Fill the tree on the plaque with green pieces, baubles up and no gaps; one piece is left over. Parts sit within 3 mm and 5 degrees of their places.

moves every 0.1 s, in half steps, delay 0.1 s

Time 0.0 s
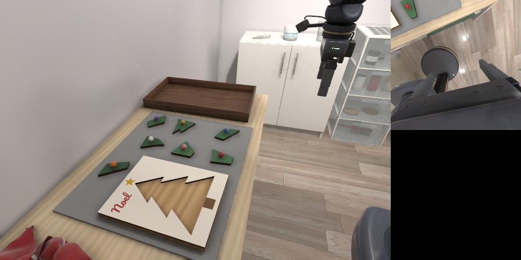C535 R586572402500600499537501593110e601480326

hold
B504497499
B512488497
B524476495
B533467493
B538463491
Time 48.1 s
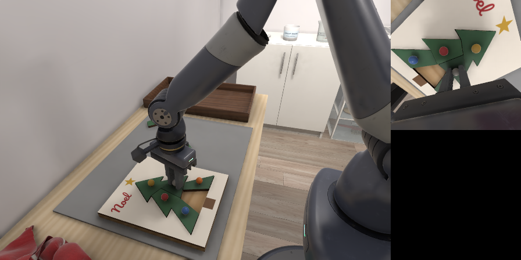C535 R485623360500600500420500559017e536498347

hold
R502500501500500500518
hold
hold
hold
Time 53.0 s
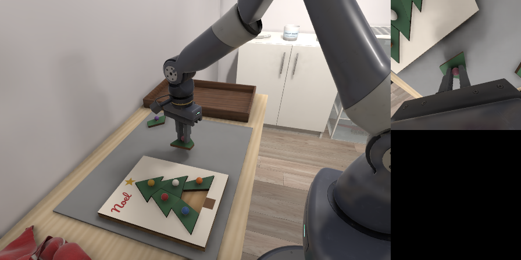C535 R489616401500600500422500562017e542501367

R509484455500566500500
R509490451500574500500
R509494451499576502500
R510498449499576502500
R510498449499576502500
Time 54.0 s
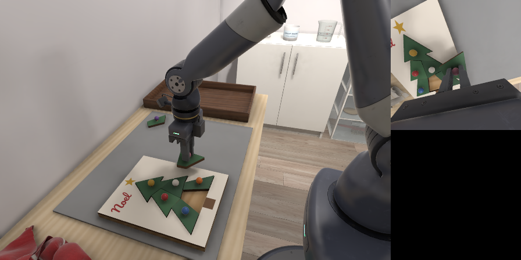C535 R494613375500600500545500589017e547492354

R510498449500576500500
R511500452497576501500
R511500452497578501500
R509500451500578500500
R509500451500578500500
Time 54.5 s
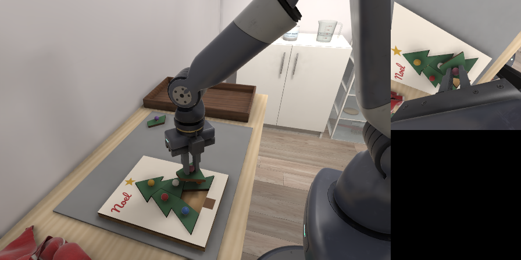C535 R496613362500600500593500537017e549489347

R509508451499574502500
R509514455499568502500
R506520470498550499500
R505522482498532499500
R502518492
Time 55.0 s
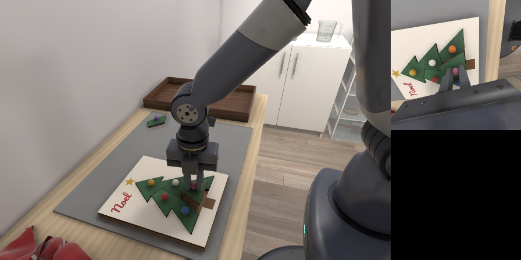C535 R498616351501600500598499480017e548489342

R504510497499504502500
R502504501
hold
hold
hold
R502502501
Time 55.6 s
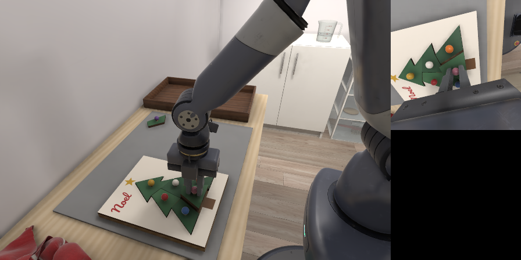C535 R498619350500600500597500476017e546490342

R502504501
R502504501
R502504501
R502504501
hold
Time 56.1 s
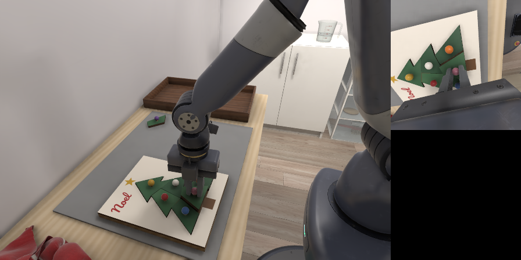C535 R498620350500600500597500476017e545491342

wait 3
R502500501
R502504501
R502506501
R502508501
R502508501
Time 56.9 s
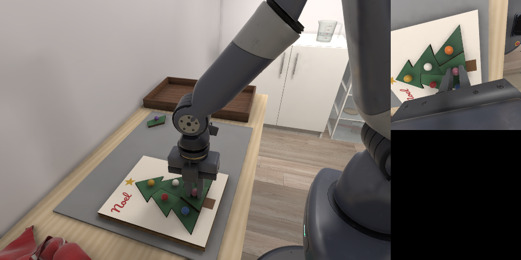C535 R498621350500600500597500476017e544491342

R502506501
R502504501
R500504500
hold
R501502498
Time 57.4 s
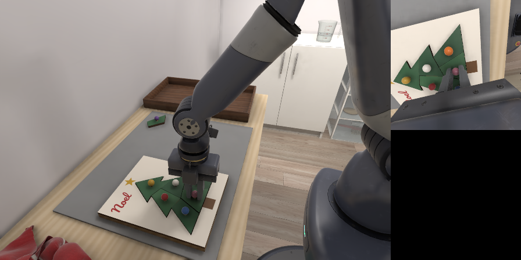C535 R498623350500600500597500476017e543492343

hold
hold
R502502501500500500517
hold
hold
hold
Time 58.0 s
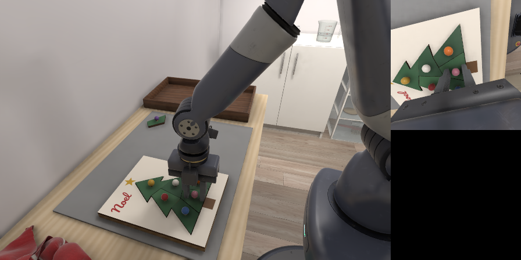C535 R498623350500600500597500476033e542492343

R502494501
R502478501
R503458499
R506434496
R510418494500500500510
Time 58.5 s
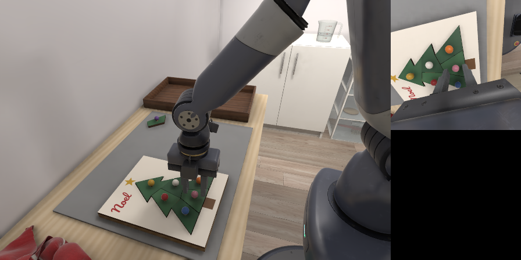C535 R499615350500600500597500476034e549488341

R519412485
R530414475500500500520
R539416466
R542422465501500498508
R538436470
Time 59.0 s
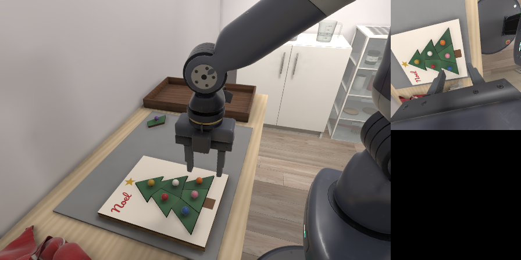C535 R506594344500600500597500476058e567480337

R529454479
R514476489
hold
R500500500
hold
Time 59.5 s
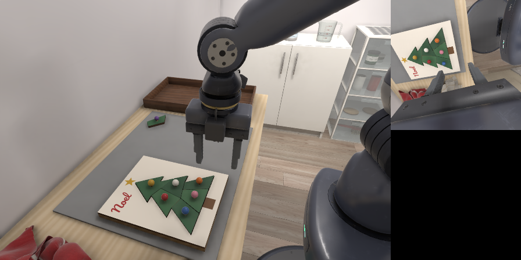C535 R510585340500600501597500476060e579478334

R502500501
hold
hold
R501500503
hold
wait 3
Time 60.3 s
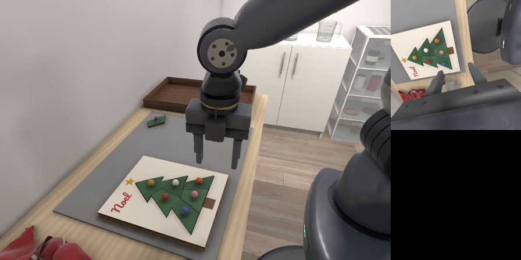C535 R510586340500600500597500476060e579478334

hold
hold
hold
hold
hold
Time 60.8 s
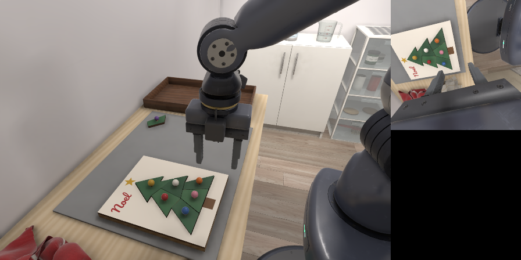C535 R510586340500600500597500476060e579478334

done
